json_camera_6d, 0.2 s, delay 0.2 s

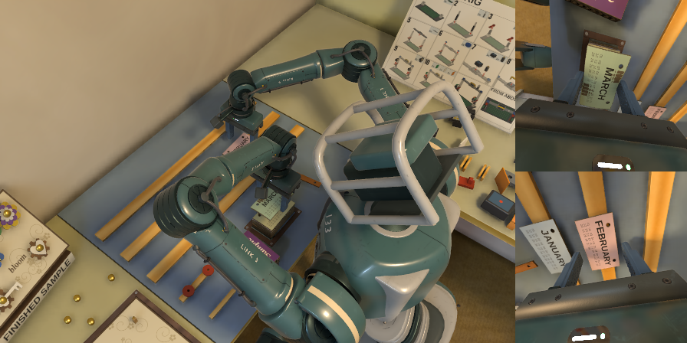R -45 -89 1352, -2 61 79, -82 -46 33, 67. L 37 68 1163, -3 61 79, -80 -49 35, 57. Base. Camera 1055, 3 -61 -79
{"right": {"position": [-0.045, -0.089, 1.352], "rotation": [-0.569, 0.647, -0.509, -0.822, -0.463, 0.331], "gripper": 0.067}, "left": {"position": [0.037, 0.068, 1.163], "rotation": [-0.598, 0.621, -0.507, -0.801, -0.488, 0.346], "gripper": 0.057}, "base": [0.000, 0.000, 0.000]}

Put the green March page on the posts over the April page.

{"right": {"position": [-0.045, -0.088, 1.352], "rotation": [-0.569, 0.647, -0.509, -0.822, -0.463, 0.331], "gripper": 0.067}, "left": {"position": [0.041, 0.077, 1.177], "rotation": [-0.603, 0.623, -0.498, -0.798, -0.487, 0.356], "gripper": 0.057}, "base": [0.000, 0.000, 0.000]}
